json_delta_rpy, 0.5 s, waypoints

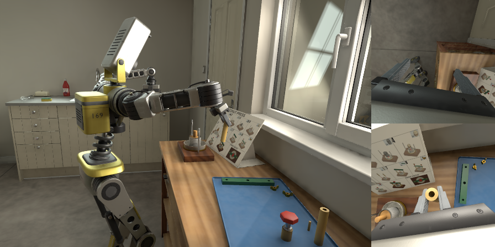R 521 -262 263, 53 -14 -83, -27 -96 0, 23. L 430 399 282, 1 0 -100, 83 -56 0, 110. Base. Camera -328 -1094 546, 56 79 -24, 82 -57 3

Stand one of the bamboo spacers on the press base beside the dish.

{"right": {"position": {"x": 29.7, "y": 175.2, "z": 31.5}, "rotation": {"roll": 0.6, "pitch": -2.8, "yaw": 14.9}, "grip": 0.00}, "left": {"position": {"x": -0.2, "y": -0.2, "z": -0.2}}, "base": {"forward": -0.1, "left": -0.1, "turn_left": 0.0}}
